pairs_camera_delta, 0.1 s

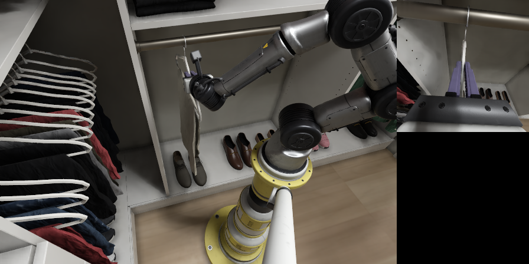R -29 -192 711, -25 -45 86, 96 -20 17, 9. Camera 1404, 0 -66 -75

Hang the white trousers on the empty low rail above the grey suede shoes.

position x=+0 y=-1 z=-1 rotation rx=+0.4 ry=-0.1 rz=+0.1 grip=+31
